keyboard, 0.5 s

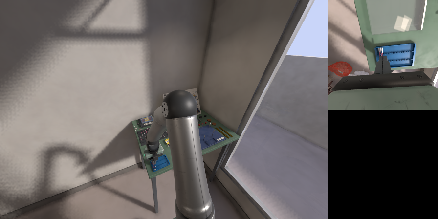R -67 686 436, 0 100 0, 91 0 41, 1. Base. Camera 719, 0 53 85, 100 0 0

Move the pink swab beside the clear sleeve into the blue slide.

> d1 f12 s3 z15
